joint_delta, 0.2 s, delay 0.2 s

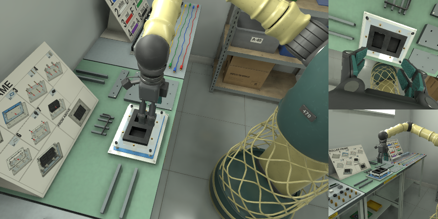R joints 119 45 63 109 108 79 -89, 700 -183 1017, 0 0 -100, -54 -84 0, 88. Torso joints 605. Base. Camera 843 234 1568, -26 -57 -77, -94 34 6

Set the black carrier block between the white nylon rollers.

R523497511528522514528502 B500500500
